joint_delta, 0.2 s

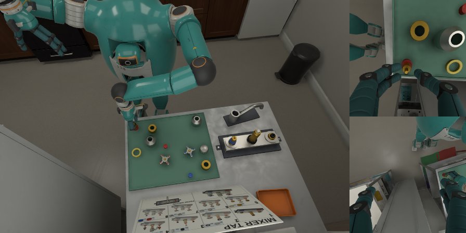R joints 120 86 -66 117 132 -110 -24, 289 -247 389, 0 0 -100, 0 100 0, 126, tips 0 -75 146, 12 74 147, -12 74 147. L joints 99 43 -91 109 -87 73 101, 384 50 66, 0 0 -100, 96 27 0, 25, tips 0 21 145, 12 -20 147, -12 -21 147. Torso joints 485. Base. Camera 795 306 877, -50 -7 -86, -13 99 -1

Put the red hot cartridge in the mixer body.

R500500500500500500500500 L485492490497480488506501t500500500i500499500m500500500 B500500500
